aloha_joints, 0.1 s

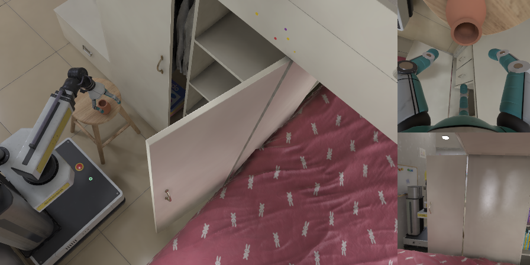R joints -27 4 6 -31 -88 26, 517 94 571, 26 -44 -86, 96 8 26, 103, tips 0 -60 146, 51 30 147, -51 30 147. Torso joints 303. Camera 64 -782 2356, 34 22 -91, 69 -72 9
[-0.463, 0.004, 0.006, -0.534, -1.530, 0.457, 0.73, 0.000, -0.060, 0.146, 0.051, 0.030, 0.147, -0.051, 0.030, 0.147, 0.303]

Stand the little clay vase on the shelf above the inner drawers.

[-0.557, 0.007, 0.009, -0.553, -1.598, 0.567, 0.73, 0.000, -0.060, 0.146, 0.051, 0.029, 0.147, -0.051, 0.029, 0.147, 0.302]
